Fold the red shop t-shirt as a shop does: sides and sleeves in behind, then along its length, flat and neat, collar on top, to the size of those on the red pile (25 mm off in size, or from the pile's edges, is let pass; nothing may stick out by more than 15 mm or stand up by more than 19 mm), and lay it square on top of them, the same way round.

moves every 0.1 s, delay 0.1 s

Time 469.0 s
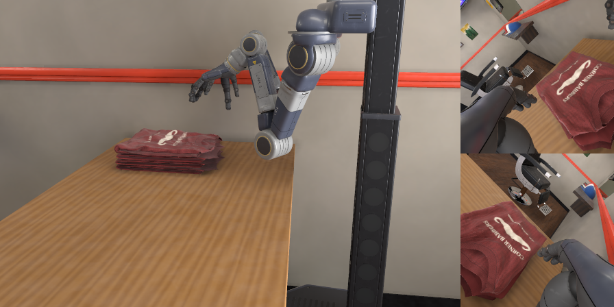C516 R492567693492600499401492492096t515488623i521606624m504606626r488607622l472604602e550588689 L486564625484598506592518464096t515512623i521394624m504394626r488393622l472396602e534591594

done
